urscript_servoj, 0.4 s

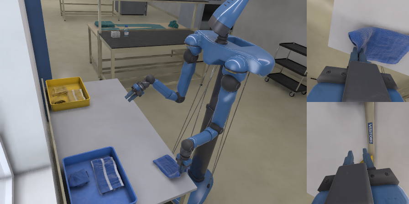R joints 12 -2 131 9 -80 -99, 540 -276 1128, 77 0 -64, 64 0 77, 31. L joints 16 -8 107 -1 -100 -2, 375 305 890, 0 2 -100, 24 -97 -2, 8. Torso joints 796. Base. Camera 1098 1068 2045, -42 -73 -54, -89 44 11
servoj([0.2048, -0.0282, 2.2922, 0.1603, -1.4011, -1.7326]) # right
rq_move(171) # right
servoj([0.2793, -0.1340, 1.8749, -0.0220, -1.7391, -0.0431]) # left
rq_move(234) # left
set_torso([0.796])
set_base([0.000, 0.000, 0.0000])

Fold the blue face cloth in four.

servoj([0.2054, -0.0286, 2.2919, 0.1612, -1.4008, -1.7331]) # right
servoj([0.0522, -0.1143, 1.9191, -0.1678, -1.8306, 0.1466]) # left
rq_move(241) # left
set_base([0.000, 0.000, 0.0001])
